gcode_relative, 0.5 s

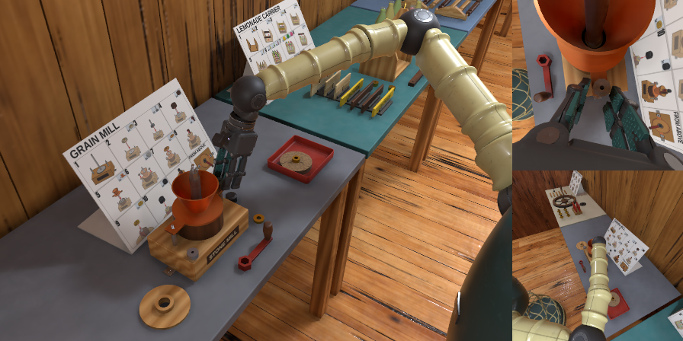R 760 -207 146, 19 24 -95, 79 -62 0, 35. Base. Camera 398 615 903, 25 -73 -63, -95 -33 0

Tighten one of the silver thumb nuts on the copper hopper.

G91 G1 X16.4 Y-3.9 Z-0.2 A0.0 B0.1 C45.7 S35.3
